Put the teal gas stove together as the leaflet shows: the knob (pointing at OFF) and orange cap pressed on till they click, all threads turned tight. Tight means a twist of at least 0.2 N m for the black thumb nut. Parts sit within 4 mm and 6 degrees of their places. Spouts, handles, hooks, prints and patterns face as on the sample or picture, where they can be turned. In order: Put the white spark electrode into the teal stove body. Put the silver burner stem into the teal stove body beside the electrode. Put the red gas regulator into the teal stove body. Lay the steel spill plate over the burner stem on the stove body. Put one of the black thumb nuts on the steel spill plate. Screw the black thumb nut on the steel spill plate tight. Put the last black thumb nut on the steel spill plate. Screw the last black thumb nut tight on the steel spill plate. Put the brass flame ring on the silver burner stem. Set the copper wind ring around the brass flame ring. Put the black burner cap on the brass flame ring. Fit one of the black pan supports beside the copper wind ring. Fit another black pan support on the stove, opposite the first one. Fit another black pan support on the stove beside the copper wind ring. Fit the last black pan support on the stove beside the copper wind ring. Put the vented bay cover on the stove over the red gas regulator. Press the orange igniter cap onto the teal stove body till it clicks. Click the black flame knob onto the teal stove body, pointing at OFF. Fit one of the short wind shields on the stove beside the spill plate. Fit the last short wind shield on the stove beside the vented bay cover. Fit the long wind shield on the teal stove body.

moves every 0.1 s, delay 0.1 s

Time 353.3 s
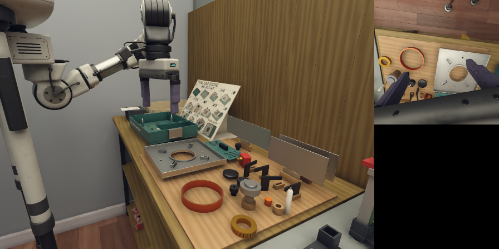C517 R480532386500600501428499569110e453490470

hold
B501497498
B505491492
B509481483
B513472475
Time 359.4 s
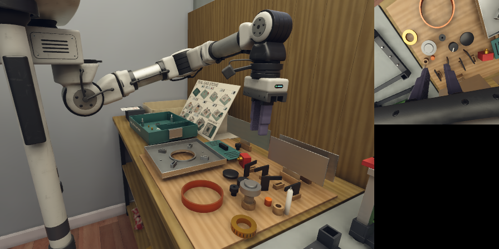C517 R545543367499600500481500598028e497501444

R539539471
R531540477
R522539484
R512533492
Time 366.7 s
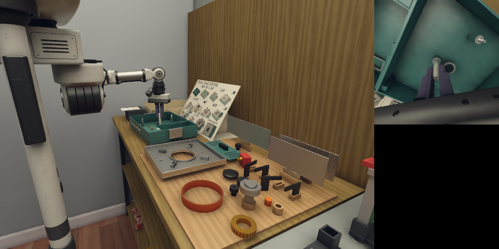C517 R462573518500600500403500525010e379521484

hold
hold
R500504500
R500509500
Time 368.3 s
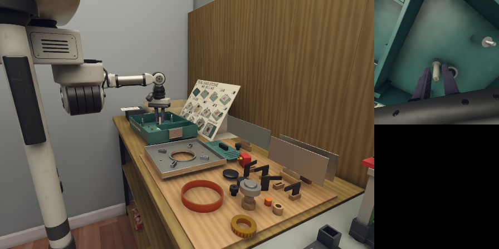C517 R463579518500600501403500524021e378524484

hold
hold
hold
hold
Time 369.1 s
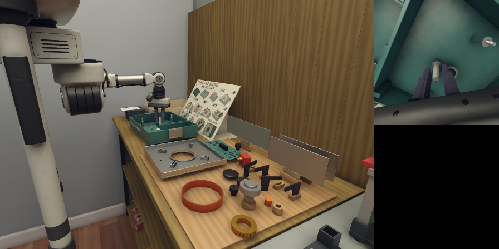C517 R463579518500600501403500524021e378524484

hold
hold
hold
R500492500
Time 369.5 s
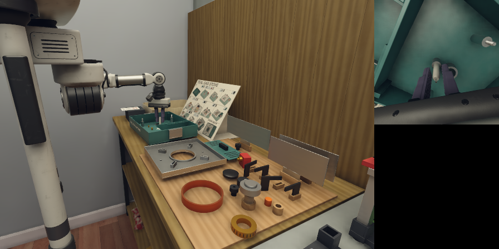C517 R463579518500600501403500524021e378524484

R500482499
R501468498
R503459493500500500540
R512462477500500500540
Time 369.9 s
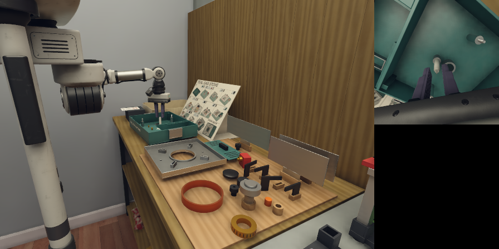C517 R463569518500600501403500524021e378520484

R521474460500501500540
R526488448499501501538
R527495445
R528499443
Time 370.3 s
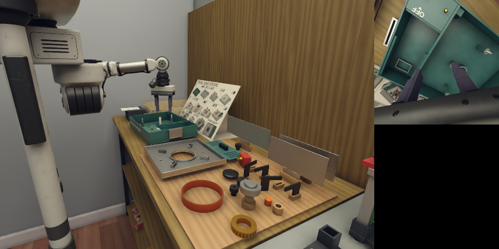C517 R471560501499600501403499525064e382513485

R529500443
R529500443
R528500444
R528499443
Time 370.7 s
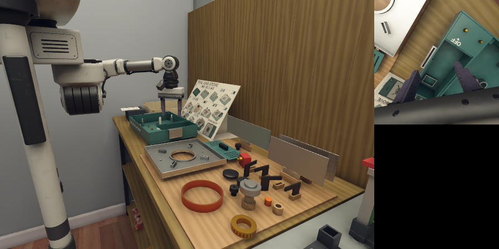C517 R482560478499600501403499525066e392510488

R528499443
R529500443
R528500444
R528500444
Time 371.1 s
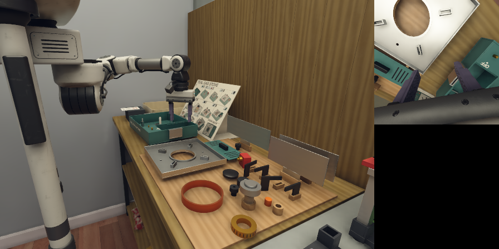C517 R494560455499600501403499525066e409506491

R528499443
R528500443
R528500443
R528500444499500500500
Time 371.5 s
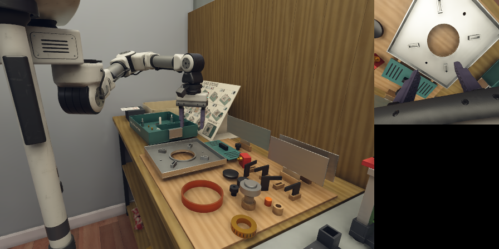C517 R505560432499600501403499525066e433501490

R528499444
R528500444
R528500444
R528500443
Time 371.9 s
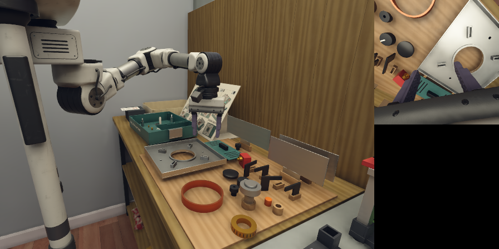C517 R517560409499600501403499525066e458498481

R528500443
R528500444
R528500444
R528500444
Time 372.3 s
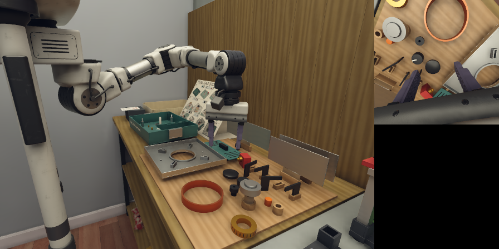C517 R528560385499600500403499525066e480496465

R527502446
R522510454500500500500
R517518465
R510522481
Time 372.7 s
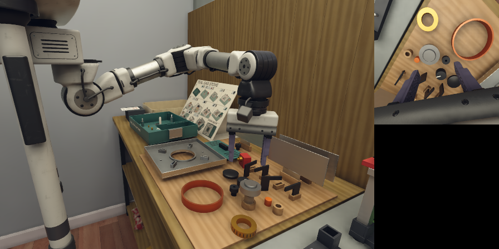C517 R538562365499600501403499525066e495498446

R504520494
R501512500
R500505501
hold
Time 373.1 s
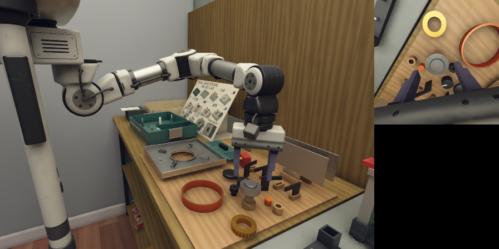C517 R540569362500600500403500525066e499502441

hold
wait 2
R499506500
R499512501
R499518501
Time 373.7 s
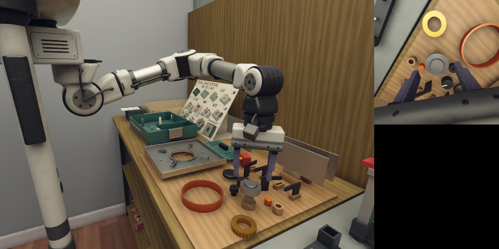C517 R540569362500600500403500525066e499502442

R500519500
R500519499
R500516500
R500509500
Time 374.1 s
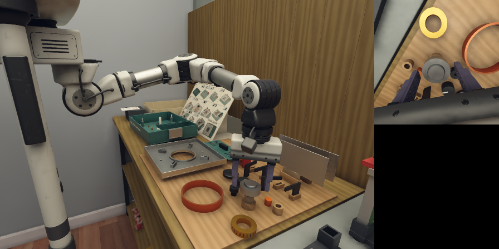C517 R540577362500600500403500525066e500506442

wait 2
R500500500500500500460
R500500500500500500460
R500500500500500500460
hold
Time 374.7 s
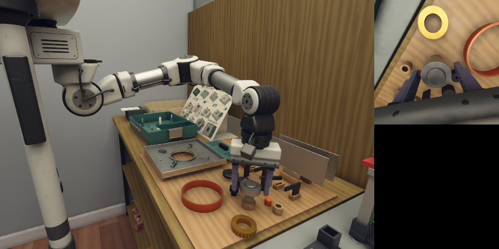C517 R540579362500600500403500525066e500507442

R500500500500500500460
R500500500500500500490
R500500500500500500490
R500500500500500500490
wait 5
R500491500
R500480501
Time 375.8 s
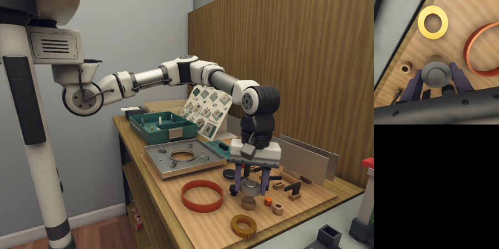C517 R540579362500600500403500525050e500507442

R499464503
R496456509
R488462526
R478475544499499500500
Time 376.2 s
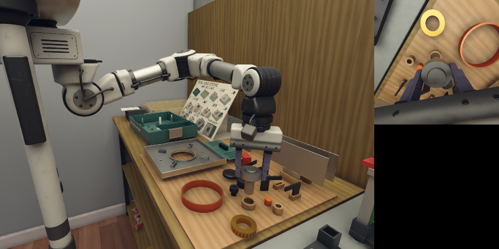C517 R539567363500600500403500525050e497501443

R472487556
R471492559500499500500
R471495559
R471495559501499501500
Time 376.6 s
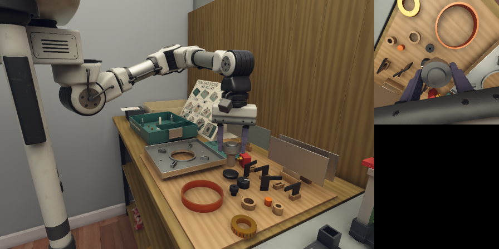C517 R529560384500600499403501524050e483496462

R470495560500499501500
R470495560
R470496559500499500500
R471496559
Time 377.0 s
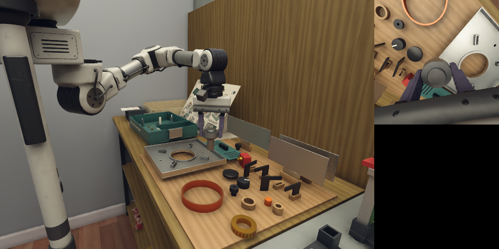C517 R517558408500600499403500523050e461497479

R471495559
R471495559500499501500
R470495559
R470496559501498500500
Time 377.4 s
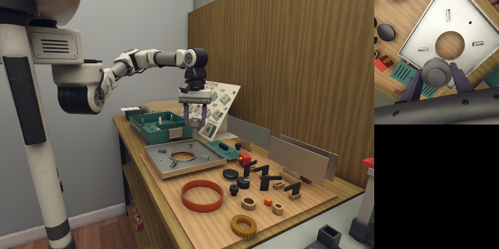C517 R505556432500600499402500522050e435500489

R471495560
R471495560
R471495560
R471496559500499500500
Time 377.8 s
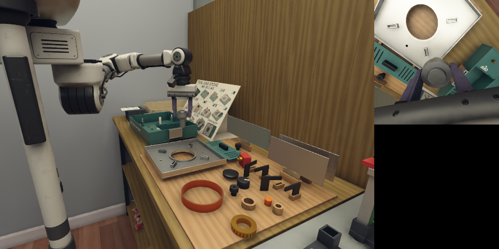C517 R493554456500600500402500520050e410505491

R471496559
R471495559501499501500
R470495559501499501500e469502490
R471496559e470487486
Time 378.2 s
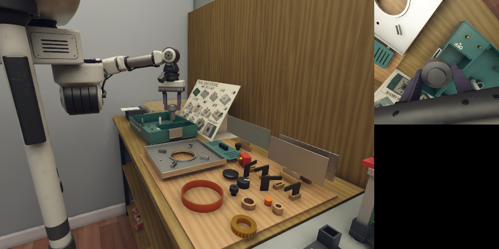C517 R481552480500600499402500519050e392510488

R470496559501499500500e474486486
R471495559501498500500
R471497559
R472500558
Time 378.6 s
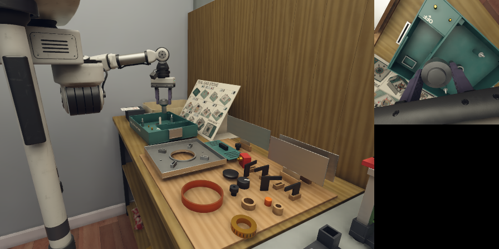C517 R469550504500600499402500517050e382507484

R475511549
R481524537501499501500
R490537521
R497542509
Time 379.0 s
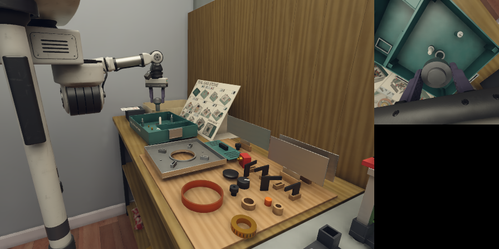C517 R459554524500600499401500516050e379511483

R501537501
R501526499
R501513499
hold
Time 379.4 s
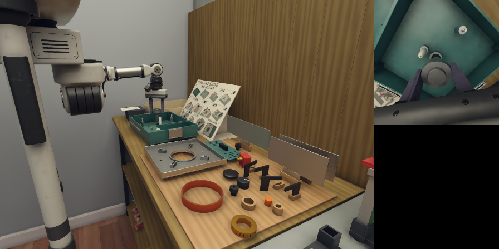C517 R458569526499600500401499516050e379518484

hold
R500500500
hold
R500504500
R501507500
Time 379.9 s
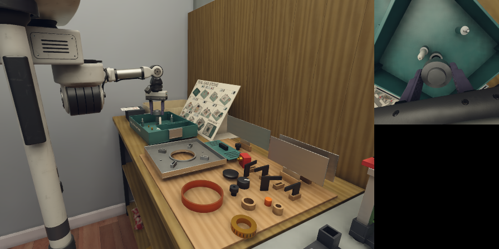C517 R458570526499600500401499516050e379518484

R501509499
R501508499
R500505500
R500502500
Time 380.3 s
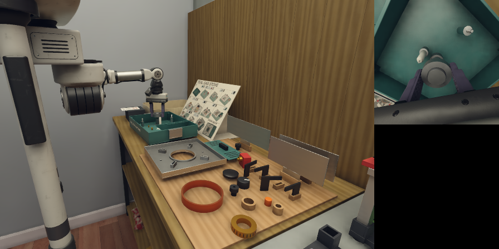C517 R458573526499600500401499516050e379520484

hold
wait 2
R500504500
R500508500
R500511500
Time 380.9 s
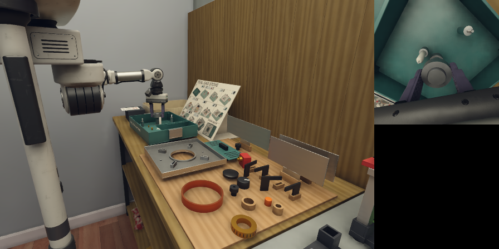C517 R458574526499600500401499516050e379520484

R500510500500501500511
R500506500
hold
hold
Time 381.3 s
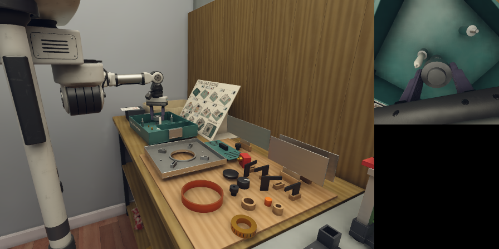C517 R458578526499600500401499517050e378522484

hold
hold
hold
hold
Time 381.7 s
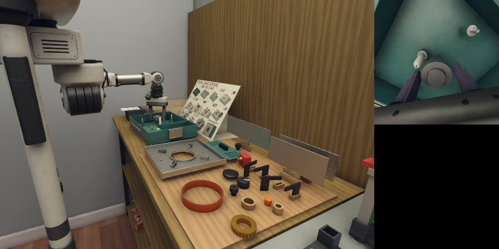C517 R458578526499600500401499517061e378522484

hold
hold
R500491500
R500481499500499500500
R504467496500497500500
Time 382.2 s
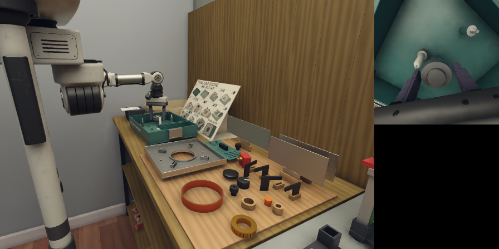C517 R458577526499600500401499517061e378522484

R510461489500494500492
R523469474500487500500
R535485460500480500500
R542496452500477500500
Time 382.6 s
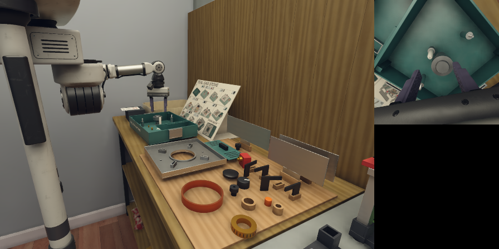C517 R462564521499600500400499507057e381514485

R543500451499476500500
R543501450499475499500
R543502450499475499500
R543502450500475500500
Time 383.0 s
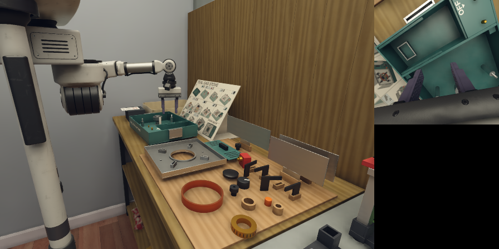C517 R480563501499600500403499474053e391511488

R543502451499475500500
R543501451499475500500
R543501451499475500500
R543501450500475500500
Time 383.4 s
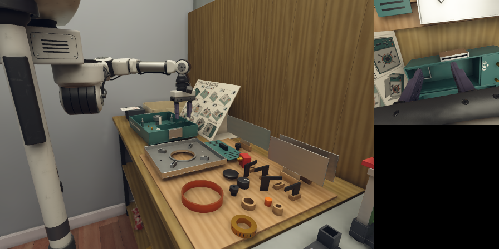C517 R497564481499600500418499443053e407507491

R543502450500475499500
R542501451500475499500
R542502451499475500500
R543502451500475500500
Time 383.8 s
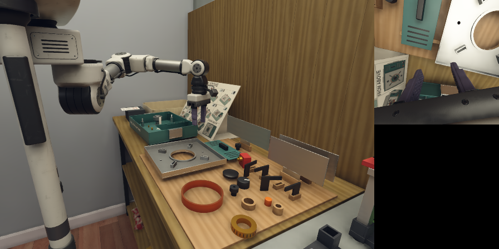C517 R514564461500600500443500418053e429502491

R543502450500476500500
R542501451500476500500
R542501451500475500500
R542502451500475500500
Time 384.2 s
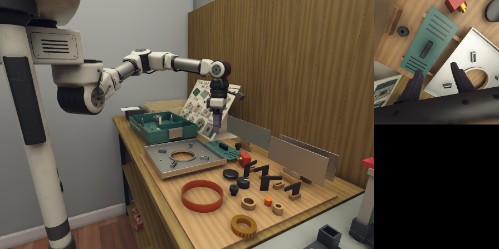C517 R532565441499600500474500404053e453499484

R541504452500476499500
R536511459500479499500
R528518468500484499500
R516522483500491500500
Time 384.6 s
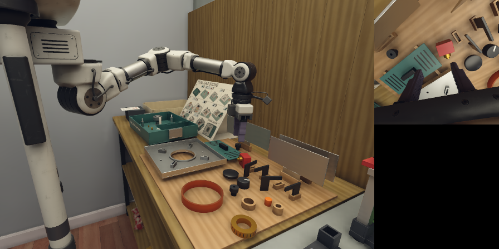C517 R548567421500600500507500400053e473498471

R505521494
R500513500
hold
hold
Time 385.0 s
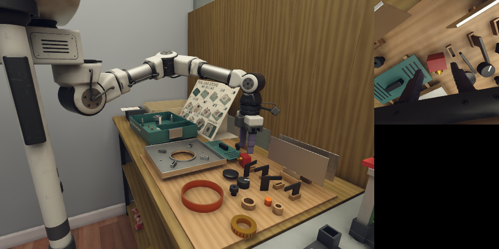C517 R552575417500600500515500401053e479502468

hold
hold
hold
R499500501
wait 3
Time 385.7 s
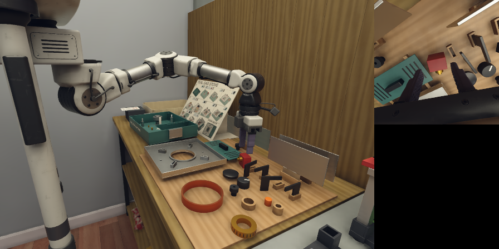C517 R552575417500600500515500401053e479502468

R501505499
R501510499
R500515499500501500500
R500516499
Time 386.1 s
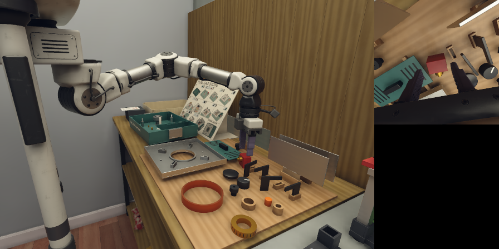C517 R552577417500600500515500401053e479503468

R500515499
R500512500
R500507500
hold
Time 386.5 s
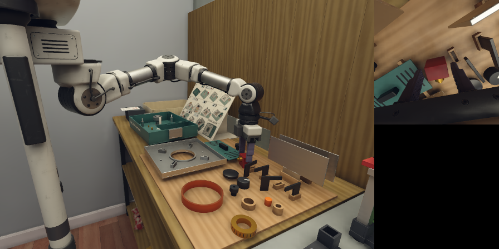C517 R552583417500600500514500401053e480506468

hold
R500500499500500500460
R500500500500500500460
R500500500500500500460
R500500500500500500460
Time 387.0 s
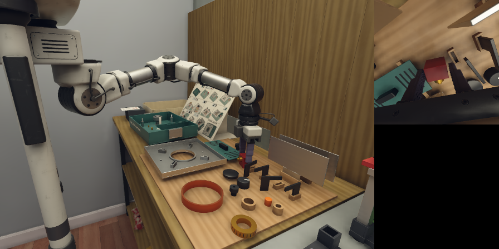C517 R552583417500600500514500401040e480506468

R500500500500500500490
R500500500500500500490
R500500500500500500490
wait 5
R500492500
R499483501
R495471509500499500500
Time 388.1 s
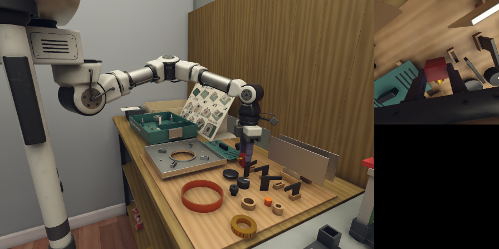C517 R552582417500600500514500401039e480506468

R488466519500497500500
R479472534500495500500
R471485546500494500500
R466493553500493500500
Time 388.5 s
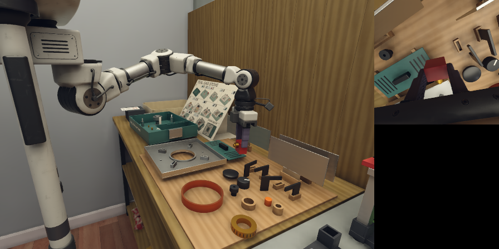C517 R548571424500600500517500402039e472499473

R466495554500493500500
R466495554500493501500
R466495554500493501500
R466495554500493501500e451500516
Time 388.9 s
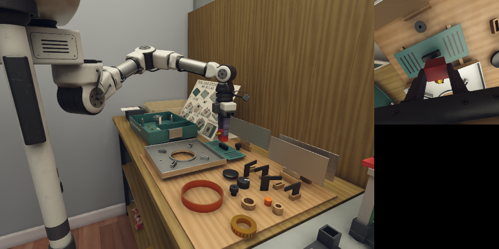C517 R534568446500600500527500404039e452496483

R466495553500493500500e452514517
R466496554500493500500e453517515
R466496554501493500500e456509509
R466495554501493501500
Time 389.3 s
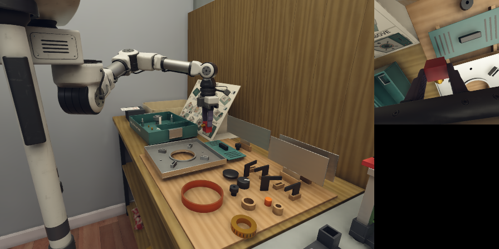C517 R520566468500600500536500407039e432500490

R466495553501493500500
R466497553500493500500
R468501550500494500500
R476514537500495501500
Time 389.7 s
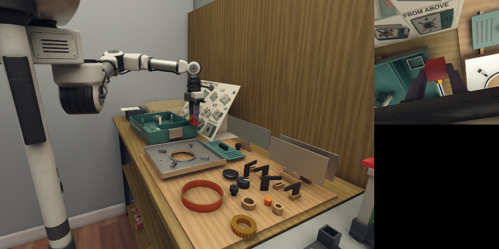C517 R506565489500600500545500411039e416500491

R485527523
R494530510501499500500
R498523503
R500512499
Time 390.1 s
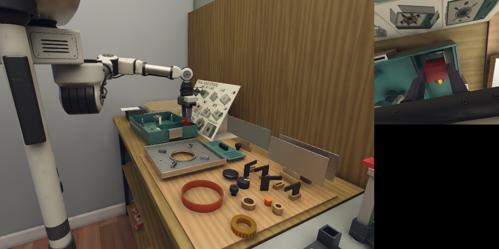C517 R499573501500600500550501413039e410505491

hold
hold
R500500500
R500501500
R500504500
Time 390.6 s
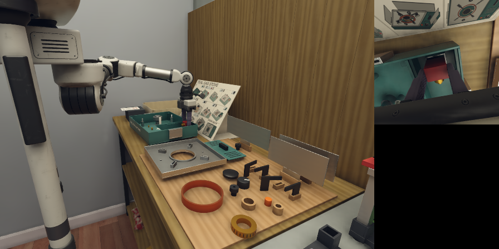C517 R499576501500600501550501413039e410506492

R500507500500499500500
R500509500
R500508500
hold
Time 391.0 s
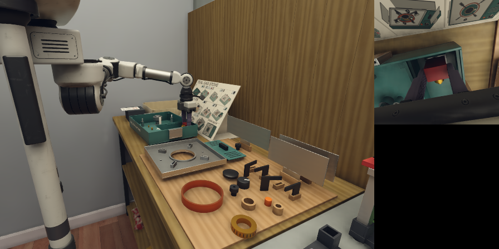C517 R499579501500600501550501414039e410508492

R500501500
hold
hold
R500504500
R500508500500500500510
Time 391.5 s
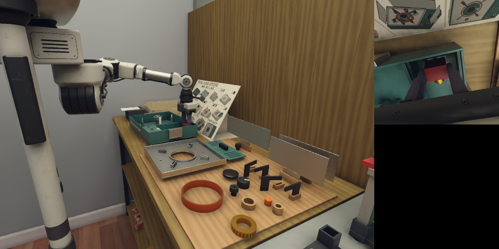C517 R499580501500600501550501414039e410508492

R500507500500500500507
hold
hold
hold
